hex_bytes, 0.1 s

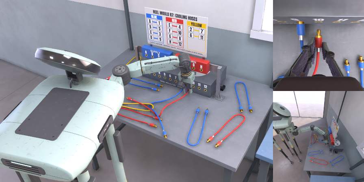R 199 1148 1490, 11 98 16, 81 0 -59, 16. Base. Camera 1210, -7 60 80, 99 11 0

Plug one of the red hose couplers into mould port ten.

8457FE80F8038017F6F17800800800
